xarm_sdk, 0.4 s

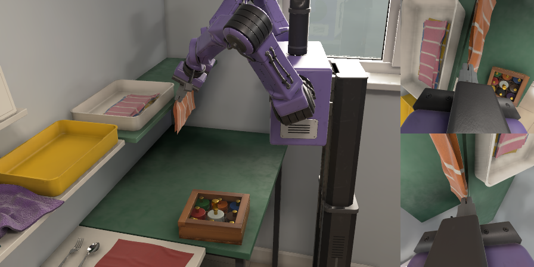R 419 -149 1186, 42 -35 -83, 89 -4 46, 2. L 428 23 1187, 43 -36 -83, -88 4 -47, 2. Base. Camera 145 1461 1709, 14 -90 -41, -99 -14 -3
right.set_servo_cartesian([418.6, -148.7, 1186.0, 151.0, 17.4, 78.3])
right.set_gripper_position(17)
left.set_servo_cartesian([427.6, 23.2, 1187.4, -150.4, -17.6, -102.6])
left.set_gripper_position(18)
base.move(0.0, 0.0, 0.0)

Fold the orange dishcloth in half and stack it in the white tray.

right.set_servo_cartesian([428.8, -120.2, 1249.6, 149.6, 17.3, 74.2])
right.set_gripper_position(0)
left.set_servo_cartesian([447.5, 50.4, 1251.6, -148.9, -17.1, -106.1])
left.set_gripper_position(0)
